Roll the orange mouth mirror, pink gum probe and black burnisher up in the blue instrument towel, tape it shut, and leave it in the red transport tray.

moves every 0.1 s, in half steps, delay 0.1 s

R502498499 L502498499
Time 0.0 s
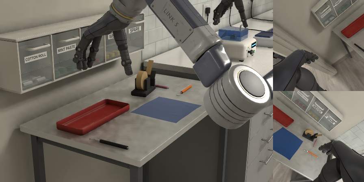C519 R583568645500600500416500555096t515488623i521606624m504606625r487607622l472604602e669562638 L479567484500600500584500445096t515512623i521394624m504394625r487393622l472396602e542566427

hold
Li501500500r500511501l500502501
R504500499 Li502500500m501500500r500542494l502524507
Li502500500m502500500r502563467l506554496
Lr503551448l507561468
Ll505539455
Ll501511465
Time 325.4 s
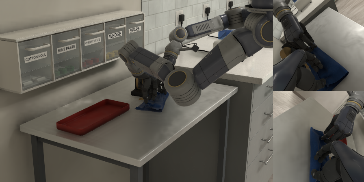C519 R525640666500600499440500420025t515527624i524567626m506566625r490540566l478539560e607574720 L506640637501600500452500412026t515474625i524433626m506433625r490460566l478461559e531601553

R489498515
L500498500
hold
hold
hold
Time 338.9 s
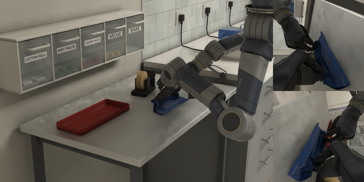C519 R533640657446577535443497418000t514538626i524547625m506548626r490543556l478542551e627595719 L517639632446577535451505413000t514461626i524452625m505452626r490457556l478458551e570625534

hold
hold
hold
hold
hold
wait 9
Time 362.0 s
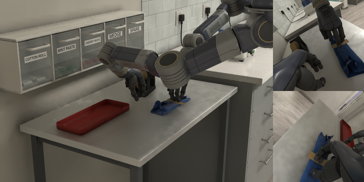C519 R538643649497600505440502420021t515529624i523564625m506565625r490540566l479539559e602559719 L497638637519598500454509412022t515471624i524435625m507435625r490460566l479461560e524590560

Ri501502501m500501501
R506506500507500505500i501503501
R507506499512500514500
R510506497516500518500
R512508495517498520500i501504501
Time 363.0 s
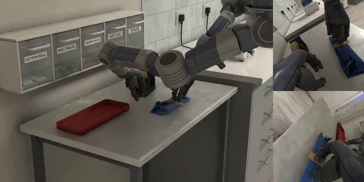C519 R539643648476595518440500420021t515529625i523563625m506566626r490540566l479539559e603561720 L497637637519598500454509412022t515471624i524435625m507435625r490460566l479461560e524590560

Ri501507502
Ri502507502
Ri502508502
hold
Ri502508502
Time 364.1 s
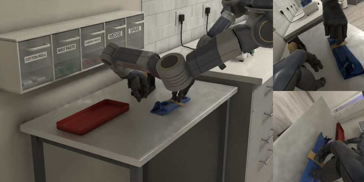C519 R539643648475595519440500420021t515529625i524564625m506566626r490540566l479539559e604561720 L501638635520598499454509412022t515471624i524435625m507435625r490460566l479461560e525592556

Ri502510502 L544504478
Ri502509501 L537502479
L533504480503500503500
L529506481507500505500
L526508481509498508500
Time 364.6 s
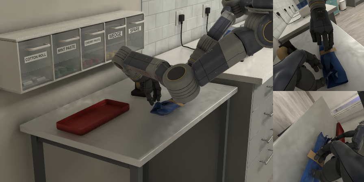C519 R539643648475595519440500420022t515529625i524566625m506566626r490540566l479539559e604561720 L513640630521598500454510412022t515471624i524435625m507435625r490460566l479461560e530598545

R500510503 L524510482512498511500
L524512485515500511500
L518514487516500513500
Ri501507502 L512514490516500513500
L508512494515500508500e529520481
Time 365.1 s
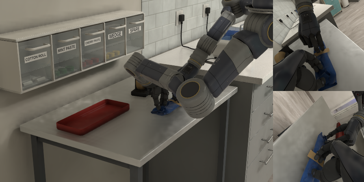C519 R539643648475595519440500420022t515529625i524566625m506566626r490540566l479539559e604561720 L518643626511599512454516413022t515471624i524435625m507435625r490460566l479461560e540606536

L505510496511500504500
hold
hold
Ri502505501 L500504500500502500500i499499500
Rm500499499 Lt500496499i499501500m500502500r500500499l500500499
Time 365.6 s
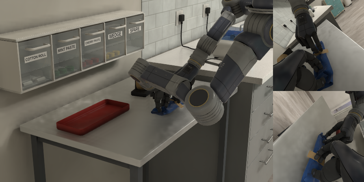C519 R539643648475595519440500420023t515529624i524568626m506566626r490540566l479539559e603561720 L519644625507598520453521414022t515471624i524434625m507435625r490460566l479461560e545609533

Ri501503501 Lt500491498i499504499m500504499r500500497l501500497
Ri500501500
Ri500499500 Lt500494499r500500497l501499497
Ri499499500 Lt500498500i500502500r500500497l501499497
Rt500499500i499498500 Lt500501501i500501501r500500497
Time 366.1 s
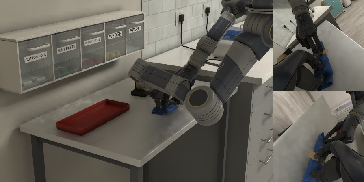C519 R539644648476595519440501420024t515529624i525570626m506565625r490540566l479539559e603562720 L519645625507598521452522415010t516463622i523437624m507438624r490460563l479461557e545609533

Rt500498500i499499499m500502501 L502500499t500503501i500500501m500499501l500500498
R500494503t500488500i499508499m500512501 L502492499t500508502i501496501m500495502
R501480504t500477499i499518498m500524500 L502480499t499520502i501484501m500483502r500500502l500500502
R505468509497508500500t500473499i498529497m500531498 L499468496499492498500t499531501i501473500m500474501r500501503l500500503
R511464517494518500500t500482500i499519499m500519499 L495464488497484497500t500529500i500475500m500475500r499499505
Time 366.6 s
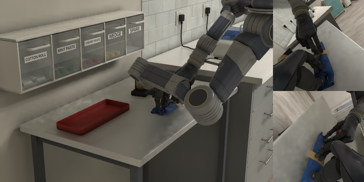C519 R539642648476595520439501420044t515518625i524577626m506576626r490540566l479539559e603560720 L519643625507598520452521415024t515471624i524432626m507432626r490460561l479460554e544609533

R514470522490530498500i500507500m500507500 L494470484496470495500t500518499l500500502
R512480524485540497500i501498501m500499501 L494478487495458494500r500499503l500500502e522502473
R509488523483546499500 L495486488494454492500
R511490525485548497500e535548507 L495490488494452492500l500500501
R511490525485548497500e531538505 L495490491494450492500l500500501
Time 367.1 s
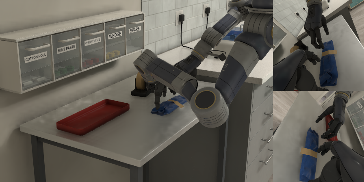C519 R541635654483597515418495443079t515500625i524594625m506594625r490540566l479539559e614566725 L517636621506598518481519404077t515499624i524407626m507407626r490460566l479461558e549609527

R509490523485548497500 L496490493494452492500
R507494520483548496500 L500494497495452491500
R504498515482548497500 L503498500495450491500
R502500512483548499500 L503498500494450492500
R501500507485548497500e494542484 L504498502494452492500
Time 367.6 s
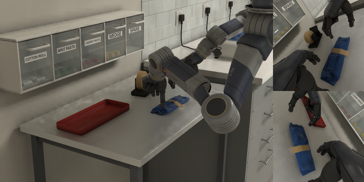C519 R544634660491599504401492487079t515500625i524594625m506594625r490540566l479539559e621579724 L516634620506599516529513405077t515500624i524407626m507407626r490460566l478461559e556613524

R500500506485548497500 L504500505494452492500
R498500504485548497500 L504500505494452492500
R501502504485548497500 L505500506494452492500
R502502506485546497500e486532480 L505500506494452492500e492514531
R501502504487532498500 L505500503496464495500e492508522
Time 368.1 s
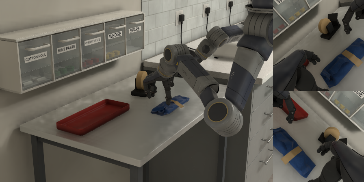C519 R543634661493599492406496533079t515500625i524594625m506594625r490540566l479539559e620591719 L517634621507599513569504427077t515500624i524407626m507407626r490460566l478461559e558618530

R501500502496514498500
hold
hold
hold
R499530496504492499500 L497530500495506504500
